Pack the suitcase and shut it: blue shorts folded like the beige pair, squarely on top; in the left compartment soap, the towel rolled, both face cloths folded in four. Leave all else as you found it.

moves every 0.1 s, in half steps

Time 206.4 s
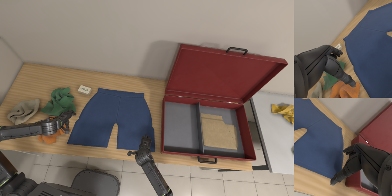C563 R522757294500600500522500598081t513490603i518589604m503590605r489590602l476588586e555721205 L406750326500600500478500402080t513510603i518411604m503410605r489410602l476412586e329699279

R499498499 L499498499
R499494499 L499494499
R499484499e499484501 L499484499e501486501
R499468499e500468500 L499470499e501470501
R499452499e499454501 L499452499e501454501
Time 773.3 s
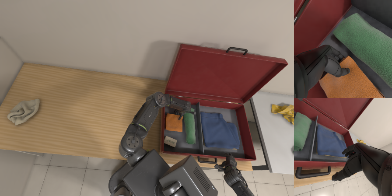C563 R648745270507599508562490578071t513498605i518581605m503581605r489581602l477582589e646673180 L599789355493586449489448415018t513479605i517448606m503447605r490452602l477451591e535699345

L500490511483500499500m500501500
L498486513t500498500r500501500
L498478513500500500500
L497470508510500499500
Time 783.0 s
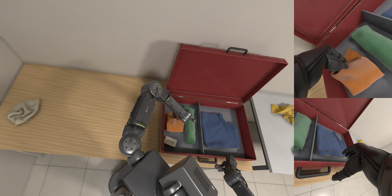C563 R648745270507599508562490578071t513498605i518581605m503581605r489581602l477582589e646673180 L589767346499598480494480402000t513466606i518454607m501457606r489462602l477460592e526679351

L494482467513500499500
L496484466513500499500e520490492
L494486464513500499500e532482487
L494488464511500500500e533478486
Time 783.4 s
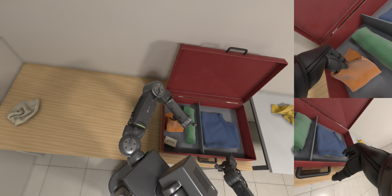C563 R648745270507599508562490578071t513498605i518581605m503581605r489581602l477582589e646674180 L588765341500599488494488401000t513466606i518454607m501457606r489462602l477460592e529677350

L494488464511500500500e535478484
L496488463511500500500e536480483
L496488463513500499500e539480480
L496490463513500499500e540482479
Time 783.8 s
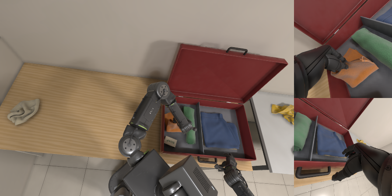C563 R648745270507599508562490578071t513498605i518581605m503581605r489581602l477582589e646673180 L588763335500600494494494400000t513466606i518454607m501457606r489462602l477460592e535673347

L494492464511500500500e538486479
L496494463511500500500e541486476
L497498465508500500500e546486471
L497502465508500500500e548484467
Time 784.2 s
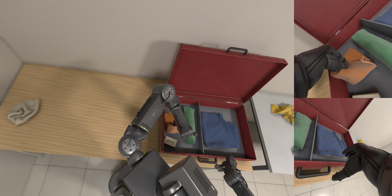C563 R648745270507599508562490578071t513498605i518581605m503581605r489581602l477582589e646673180 L587762329500600501494501400000t513466606i518454607m501457606r489462602l477460592e541671343

L496506466508500500500e548484467
L494508464508500500500e548488464
L496506466508500500500e548486461
L494506464508500500500e548488458
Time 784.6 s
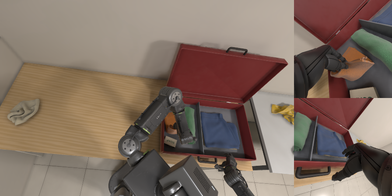C563 R648745270507599508562490578071t513498605i518581605m503581605r489581602l477582589e646673180 L587763324500600505494505400000t513466606i518454607m501457606r489462602l477460592e549669338

L496506466507500499500e546490458
L496508466507500499500e546492455
L496510466507500499500e544496454
L496512469506500500500e538500459
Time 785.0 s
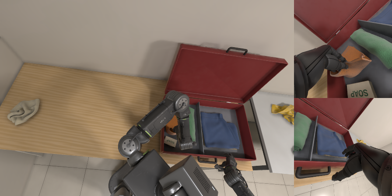C563 R648745270507599508562490578071t513498605i518581605m503581605r489581602l477582589e646673180 L587765318501600510494510401000t513466606i518454607m501457606r489462602l477460592e556667330

L496512472506500500500e533506465
L495514474e528510469
L497516476e525512471
L497518476503500500500e522514477
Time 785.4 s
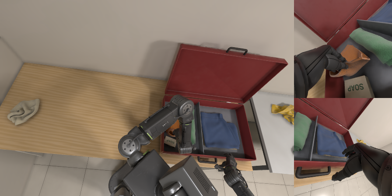C563 R648745270507599508562490578071t513498605i518581605m503581605r489581602l477582589e646673180 L586767314501599512494512401000t513466606i518454607m501457606r489462602l477460592e561668325

L495518477e522516474
L495518477e522516471
L497516479501500499500e519514474
L496512484e513510482
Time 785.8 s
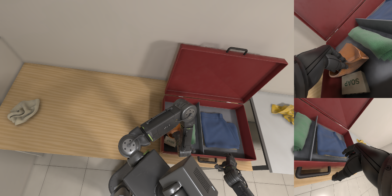C563 R648745270507599508562490578071t513498605i518581605m503581605r489581602l477582589e646674180 L586770310501599513494513401000t513466606i518454607m501457606r489462602l477460592e565670321

L496506490
hold
hold
hold
L498488507
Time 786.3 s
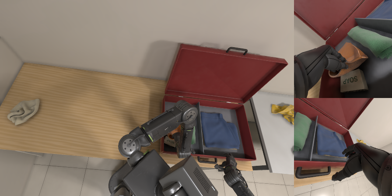C563 R648745270507599508562490578071t513498605i518581605m503581605r489581602l477582589e646673180 L586771309501599513494514401000t513466606i518454607m501457606r489462602l477460592e566671319

L497476514497500500500e482482522
L498466521e473474533
L496462522494500500500e470470533
L498462524
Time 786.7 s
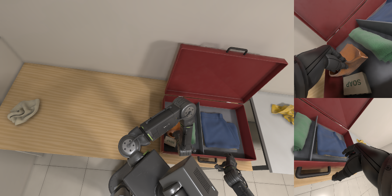C563 R648745270507599508562490578071t513498605i518581605m503581605r489581602l477582589e646673180 L586767312501599512493512401000t513466606i518454607m501457606r489462602l477460592e562667323

L498462521494500500500
L498462521
L498462521496500501500
L498462524496500501500
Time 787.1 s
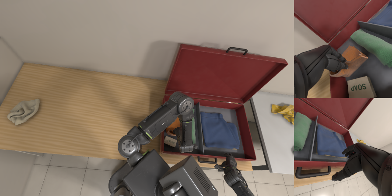C563 R648745270507599508562490578071t513498605i518581605m503581605r489581602l477582589e646673180 L586761315501600509493509401000t513466606i518454607m501457606r489462602l477460592e558662327

L499460525494500500500
L496460528
L497460530496500498500
L497460532497498500500e464462517
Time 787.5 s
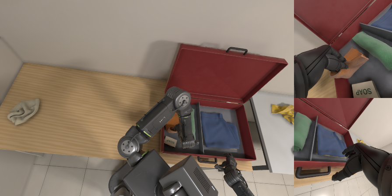C563 R648745270507599508562490578071t513498605i518581605m503581605r489581602l477582589e646673180 L586754319501600507493507400000t513466606i518454607m501457606r489462602l477460592e552656331

L499458534496498501500e463462515
L498458537496500501500e460464515
L498458537e458466517
L498458537497500500500e458470517
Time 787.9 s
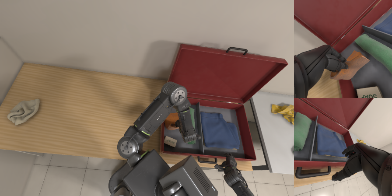C563 R648745270506599508562490578071t513498605i518581605m503581605r489581602l477582589e646673180 L586748325500600504494504400000t513466606i518454607m501457606r489462602l477460592e546650333

L498458537496500498500e457470515
L498458537
L497458535496500498500
L497458535497500500500
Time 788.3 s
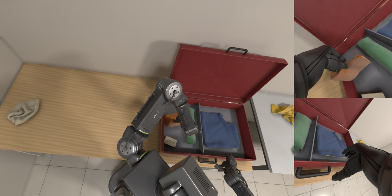C563 R648745270506599508562490578071t513498605i518581605m503581605r489581602l477582589e646673180 L587741331500600502494502400000t513466606i518454607m501457606r489462602l477460592e539645336

L497460535496500501500
L499464534
L499466534
L499470531e470498514
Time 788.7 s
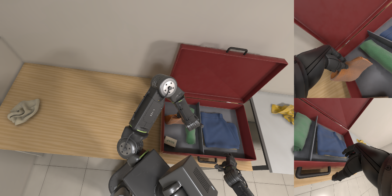C563 R648745270507599508562490578071t513498605i518581605m503581605r489581602l477582589e646673180 L587735337500600500494500400000t513466606i518454607m501457606r489462602l477460592e533642337

L499472531e470498514
L497472530
L497472532
L497472530
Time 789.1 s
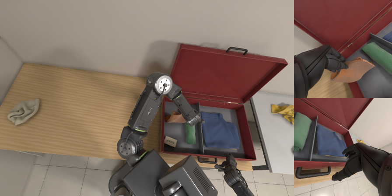C563 R648745270507599508562490578071t513498605i518581605m503581605r489581602l477582589e646673180 L587731342500600500494500400000t513466606i518454607m501457606r489462602l477460592e528642339

L497474530
L497474530
L497474530
L498480521
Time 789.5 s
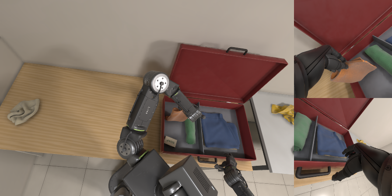C563 R648745270507599508562490578071t513498605i518581605m503581605r489581602l477582589e646673180 L587727347500600500494500400000t513466606i518454607m501457606r489462602l477460592e524641340

hold
hold
hold
hold
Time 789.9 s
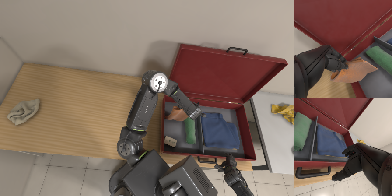C563 R648745270507599508562490578071t513498605i518581605m503581605r489581602l477582589e646673180 L587725348500600500494500400000t513466606i518454607m501457606r489462602l477460592e523640340

hold
hold
hold
hold
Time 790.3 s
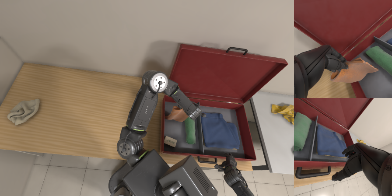C563 R648745270507599508562490578071t513498605i518581605m503581605r489581602l477582589e646673180 L587725348500600500494500400000t513466606i518454607m501457606r489462602l477460592e523640340

hold
hold
hold
hold
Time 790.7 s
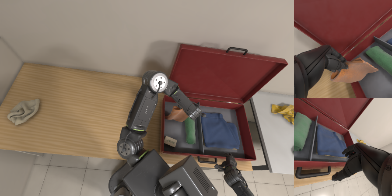C563 R648745270507599508562490578071t513498605i518581605m503581605r489581602l477582589e646673180 L587725348500600500494500400000t513466606i518454607m501457606r489462602l477460592e523640340

hold
hold
hold
hold
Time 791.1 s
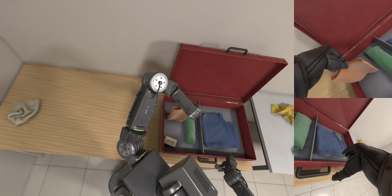C563 R648745270507599508562490578071t513498605i518581605m503581605r489581602l477582589e646673180 L587725348500600500494500400000t513466606i518454607m501457606r489462602l477460592e523640340

hold
hold
L498508491
L498516483
L497524476
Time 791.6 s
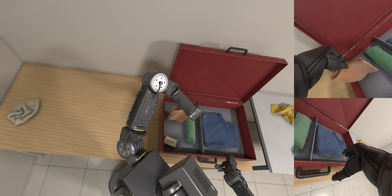C563 R648745270507599508562490578071t513498605i518581605m503581605r489581602l477582589e646673180 L587726347500600500494500400000t513466606i518454607m501457606r489462602l477460592e524641340

L497526473
L497528473
L498528472e526508495
L498528472
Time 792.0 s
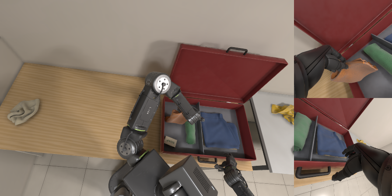C563 R648745270507599508562490578071t513498605i518581605m503581605r489581602l477582589e646673180 L587731343500600500494500400000t513466606i518454607m501457606r489462602l477460592e528642340

L498528472
L497528473
L497528473
L497528473
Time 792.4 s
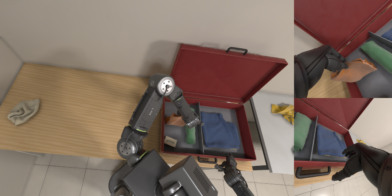C563 R648745270507599508562490578071t513498605i518581605m503581605r489581602l477582589e646673180 L587736338500600500494500400000t513466606i518454607m501457606r489462602l477460592e532644339

L498528472
L497530470
L497530470
L497530470
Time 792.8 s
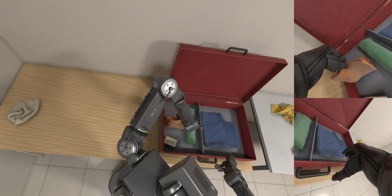C563 R648745270507599508562490578071t513498605i518581605m503581605r489581602l477582589e646673180 L587741334500600500494500400000t513466606i518454607m501457606r489462602l477460592e536647339

L497530470
L497528473e529516490
L497530473
L497528473
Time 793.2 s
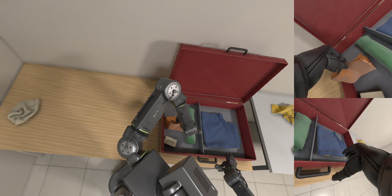C563 R648745270507599508562490578071t513498605i518581605m503581605r489581602l477582589e646673180 L587746329500600500494500400000t513466606i518454607m501457606r489462602l477460592e541650337

L495528474
L497528476
L497528476
L497528476
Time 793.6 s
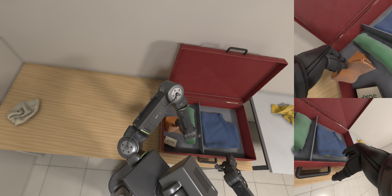C563 R648745270507599508562490578071t513498605i518581605m503581605r489581602l477582589e646673180 L587750325500600500494500400000t513466606i518454607m501457606r489462602l477460592e545653336

L495528477
L495528477
L495528477
L497528476
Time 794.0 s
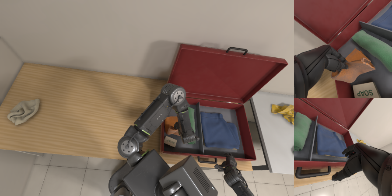C563 R648745270507599508562490578071t513498605i518581605m503581605r489581602l477582589e646673180 L586755322500600500494500400000t513466606i518454607m501457606r489462602l477460592e548657335

L495526477
L497518481
L496510490
hold
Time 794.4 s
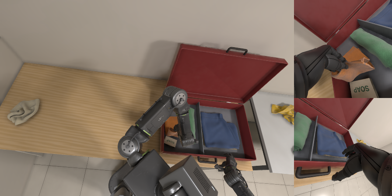C563 R648745270507599508562490578071t513498605i518581605m503581605r489581602l477582589e646673180 L586759319500600500494500400000t513466606i518454607m501457606r489462602l477460592e551661334

L497500500
Le501498499
hold
hold
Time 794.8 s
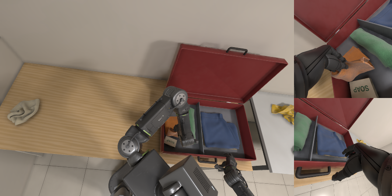C563 R648745270507599508562490578071t513498605i518581605m503581605r489581602l477582589e646673180 L586759319500600500494500400000t513466606i518454607m501457606r489462602l477460592e551661334

hold
L496506496
L496514493
L496520490
L498522489
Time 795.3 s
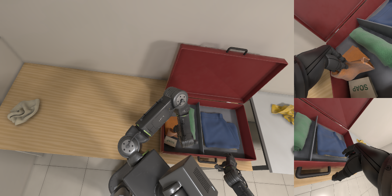C563 R648745270507599508562490578071t513498605i518581605m503581605r489581602l477582589e646673180 L586761318500600500494500400000t513466606i518454607m501457606r489462602l477460592e552662333

L498522489
L496522487
L496522487e514520492
L496522487e516518488
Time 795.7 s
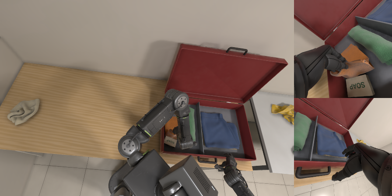C563 R648745270507599508562490578071t513498605i518581605m503581605r489581602l477582589e646673180 L586764316500600500494500400000t513466606i518454607m501457606r489462602l477460592e554665332

L496522487
L498522489
L498514491
hold
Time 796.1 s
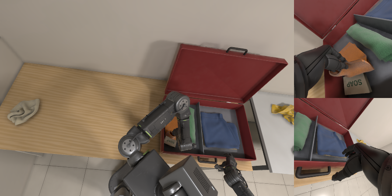C563 R648745270506599508562490578071t513498605i518581605m503581605r489581602l477582589e646674180 L586768314500600500494500400000t513466606i518454607m501457606r489462602l477460592e557668330

L496502498
hold
hold
L497484508
L499468517
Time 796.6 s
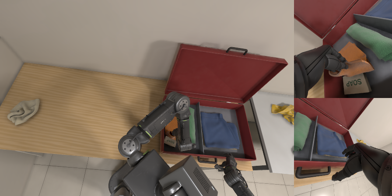C563 R648745270507599508562490578071t513498605i518581605m503581605r489581602l477582589e646674180 L586768314500600500494500400000t513466606i518454607m501457606r489462602l477460592e556668331

L500456524
L499450525
L497450527
L497450527e473454509
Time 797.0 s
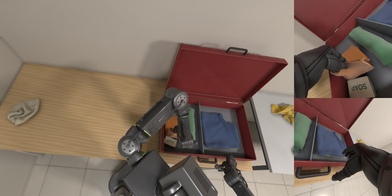C563 R648745270507599508562490578071t513498605i518581605m503581605r489581602l477582589e646674180 L586761318500600500494500400000t513466606i518454607m501457606r489462602l477460592e552662333

L500450527
L499450525
L499450528
L497448530
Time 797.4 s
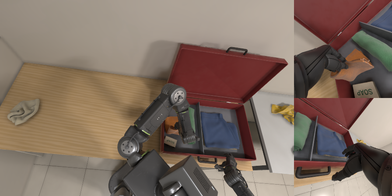C563 R648745270506599508562490578071t513498605i518581605m503581605r489581602l477582589e646674180 L586753322500600500493500400000t513466606i518454607m501457606r489462602l477460592e547655335

L499448534
L498448537
L498448542
L498448545e457464510
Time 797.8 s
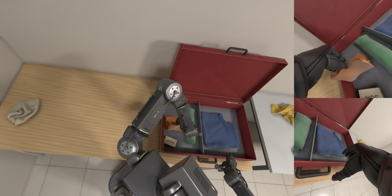C563 R648745270507599508562490578071t513498605i518581605m503581605r489581602l477582589e646674180 L587744328500600500494500400000t513466606i518454607m501457606r489462602l477460592e540649337

L498446545
L498446545
L498446545
L500446547
